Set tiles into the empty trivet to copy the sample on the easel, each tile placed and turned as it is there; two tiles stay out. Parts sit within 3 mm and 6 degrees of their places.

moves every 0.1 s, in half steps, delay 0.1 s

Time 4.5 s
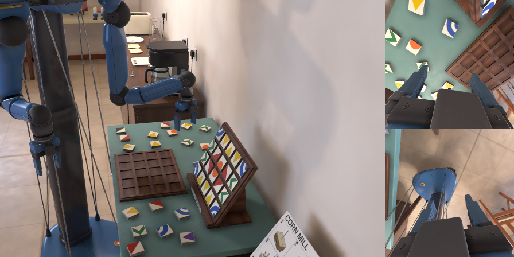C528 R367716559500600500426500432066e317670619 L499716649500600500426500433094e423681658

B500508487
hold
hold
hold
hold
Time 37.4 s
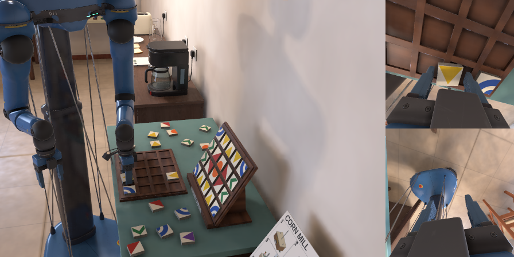C528 R367732560500600500425500434066e318686622 L434757602500600501534501406066e423695681

hold
hold
hold
hold
L500496500
L500484500498500501490
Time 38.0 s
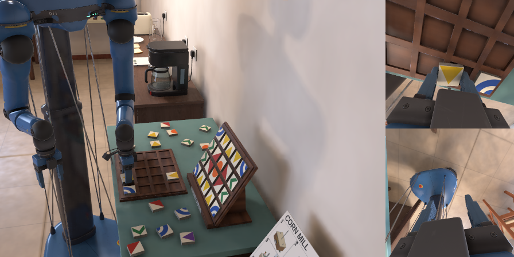C528 R367732560500600500425500434066e318686622 L434756602500600501534501406050e423695681

L501470502
L498472511500502500500
L496482523502506499500
L493490537500514500500
L491496549500518500500
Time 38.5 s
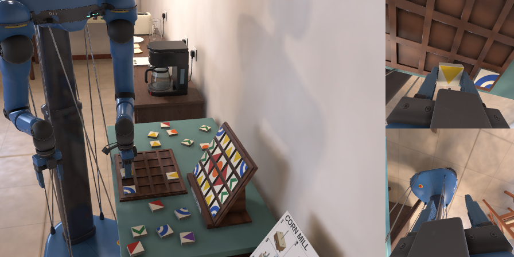C528 R367733560500600500425500434066e318686622 L433751608500600500527500404050e423693686

L493504542500514500500
L494508528500508500500
L497504514
hold
hold
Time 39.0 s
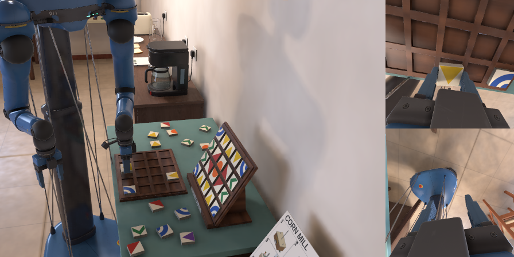C528 R367732560500600500425500434066e318686622 L432752613500600500522500403050e422691693

hold
hold
hold
L500508500
L501518497
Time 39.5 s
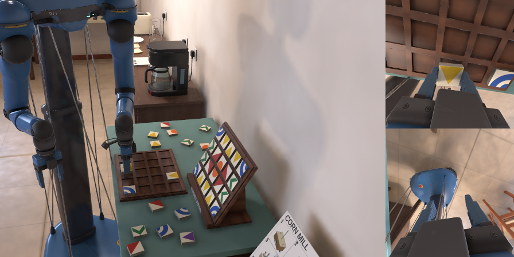C528 R367732560500600500425500434066e318686622 L432753613500600500522500403050e422691693

L501518497
L499514498
L500512500
L500510500
L500506500
